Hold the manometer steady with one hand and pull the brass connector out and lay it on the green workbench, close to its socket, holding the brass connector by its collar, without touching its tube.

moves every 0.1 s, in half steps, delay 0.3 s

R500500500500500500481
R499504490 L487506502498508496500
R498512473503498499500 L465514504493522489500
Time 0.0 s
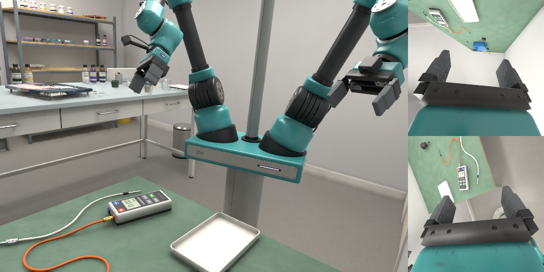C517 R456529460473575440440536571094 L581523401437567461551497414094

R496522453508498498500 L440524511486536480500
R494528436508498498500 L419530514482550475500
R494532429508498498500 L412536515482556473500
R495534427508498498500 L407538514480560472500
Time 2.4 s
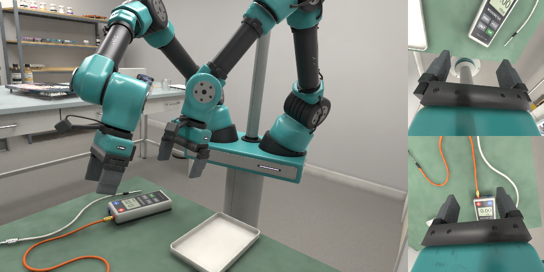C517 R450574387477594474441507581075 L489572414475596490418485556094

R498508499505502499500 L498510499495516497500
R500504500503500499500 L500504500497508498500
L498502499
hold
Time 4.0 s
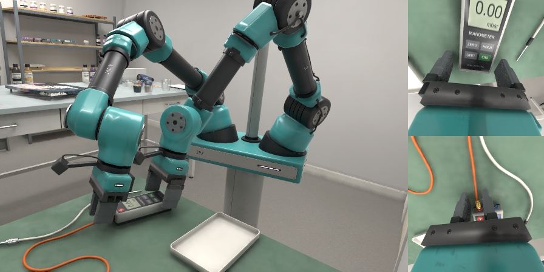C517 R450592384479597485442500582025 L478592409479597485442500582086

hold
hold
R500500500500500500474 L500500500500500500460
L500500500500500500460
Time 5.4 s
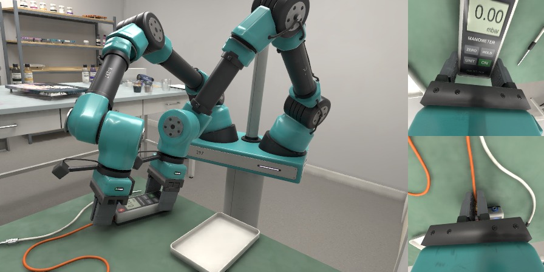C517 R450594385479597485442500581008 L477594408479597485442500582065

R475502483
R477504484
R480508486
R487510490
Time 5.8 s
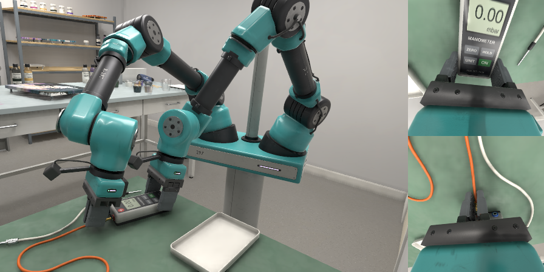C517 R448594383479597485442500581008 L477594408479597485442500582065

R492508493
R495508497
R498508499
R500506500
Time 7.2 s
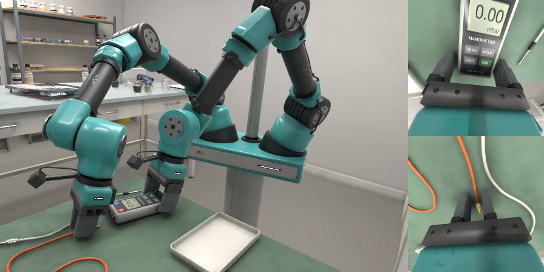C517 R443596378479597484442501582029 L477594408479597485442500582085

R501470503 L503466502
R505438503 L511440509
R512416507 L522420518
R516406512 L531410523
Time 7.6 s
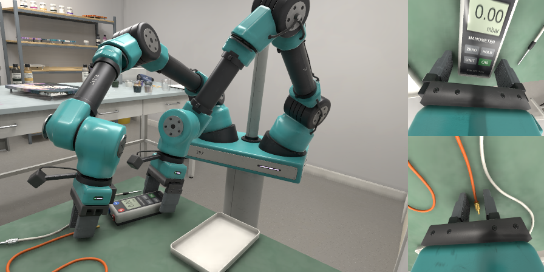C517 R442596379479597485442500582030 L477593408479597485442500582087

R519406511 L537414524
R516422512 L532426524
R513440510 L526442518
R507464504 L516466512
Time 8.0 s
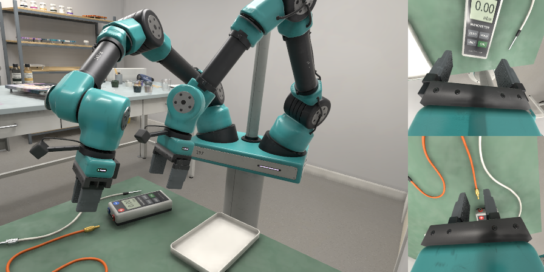C517 R444582380479597485442500581030 L481580411478596485442500582087

R503484502
hold
hold
hold
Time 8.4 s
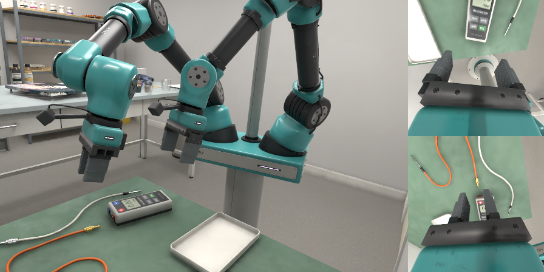C517 R447566382479597485442500581030 L487564415478596485442500582087

hold
hold
hold
hold
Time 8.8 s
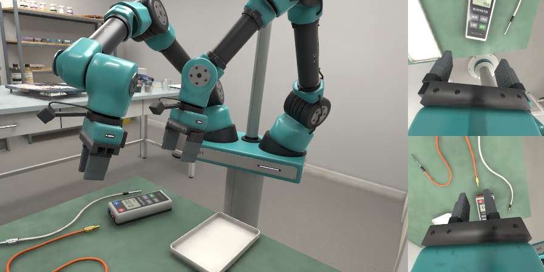C517 R447565382479597485442500581030 L487564416479597485442500582087

hold
hold
hold
hold
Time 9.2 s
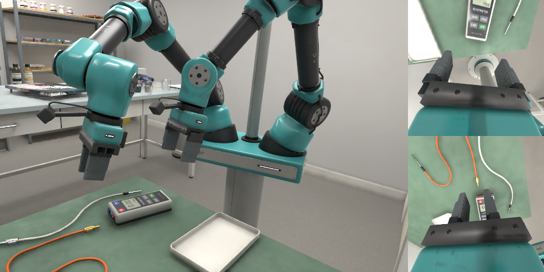C517 R447566382479597485442500581030 L487564416479597485442500582087

done
